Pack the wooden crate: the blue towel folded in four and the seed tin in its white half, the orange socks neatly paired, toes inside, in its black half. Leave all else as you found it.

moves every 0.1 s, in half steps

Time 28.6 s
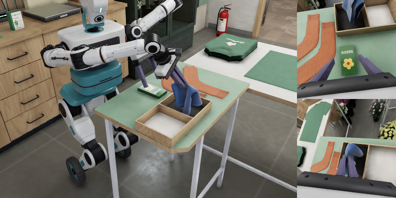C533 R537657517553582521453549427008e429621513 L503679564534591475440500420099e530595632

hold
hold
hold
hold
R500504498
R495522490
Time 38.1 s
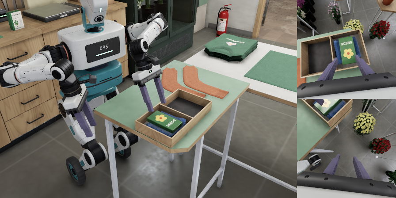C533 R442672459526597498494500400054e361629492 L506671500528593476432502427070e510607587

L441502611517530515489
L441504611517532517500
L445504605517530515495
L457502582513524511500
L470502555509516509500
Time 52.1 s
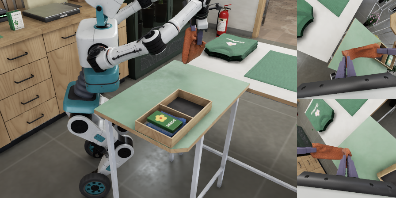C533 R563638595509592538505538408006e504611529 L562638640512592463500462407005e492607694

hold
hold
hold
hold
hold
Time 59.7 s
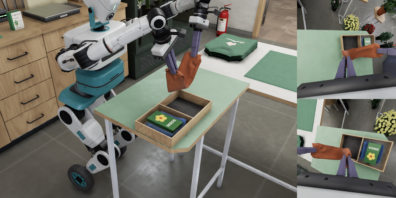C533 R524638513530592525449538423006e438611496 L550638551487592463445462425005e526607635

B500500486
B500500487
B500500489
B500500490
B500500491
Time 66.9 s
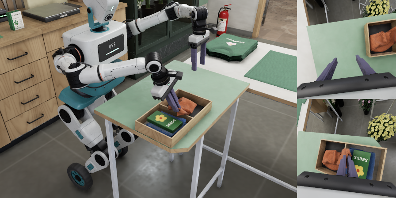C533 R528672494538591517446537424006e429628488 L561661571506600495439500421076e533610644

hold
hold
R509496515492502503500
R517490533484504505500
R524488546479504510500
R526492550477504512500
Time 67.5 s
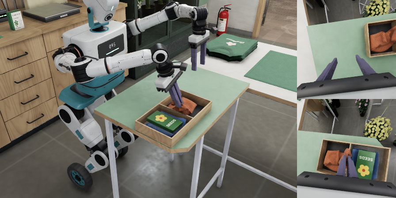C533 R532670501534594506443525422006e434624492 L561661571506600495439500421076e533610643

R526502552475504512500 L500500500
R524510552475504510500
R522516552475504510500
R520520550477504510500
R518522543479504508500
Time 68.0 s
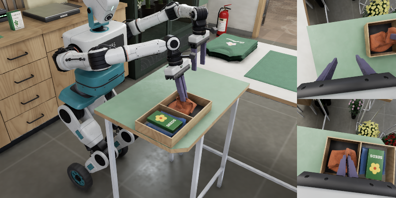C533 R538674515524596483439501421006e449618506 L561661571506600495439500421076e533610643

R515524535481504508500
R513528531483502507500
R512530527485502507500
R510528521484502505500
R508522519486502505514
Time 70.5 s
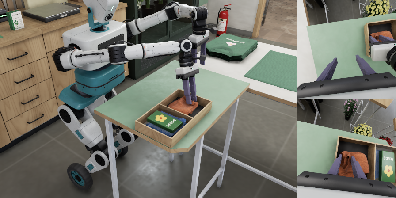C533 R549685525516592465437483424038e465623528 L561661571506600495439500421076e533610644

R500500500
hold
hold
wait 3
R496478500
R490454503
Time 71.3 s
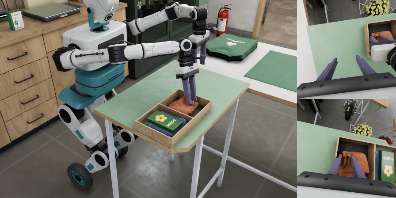C533 R548683525516592465437483424038e465622528 L561661571506600495439500421076e533610644

R484436505502500500500
R474430506504500502516
R448430506512500501500
R424432506520500502532
R410436503524498504500
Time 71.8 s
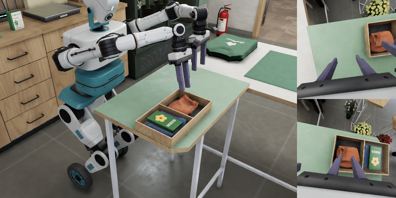C533 R537665527516595473438489423048e456611520 L561661571506600495439500421076e533610644

R410442505527498506529
R428456506522500504500
R452470504514500503500
R476486502
R492496501
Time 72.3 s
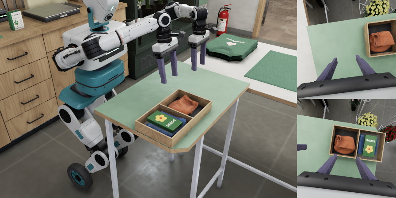C533 R521654528515598489439500421077e444607508 L561661571506600495439500421076e533610644

R498500500502500502500
hold
hold
hold
hold
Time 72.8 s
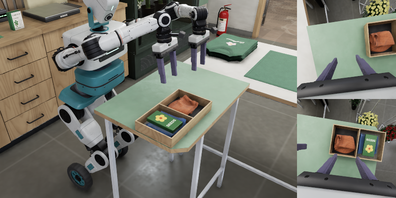C533 R521654528514598490439500421077e444607508 L561661571506600495439500421076e533610644

hold
hold
hold
hold
hold
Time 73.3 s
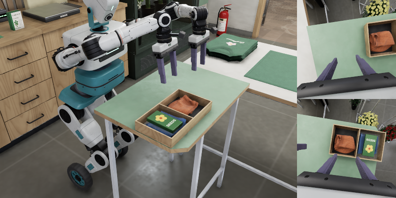C533 R521654528514598490439500421077e444607508 L561661571506600495439500421076e533610644

done
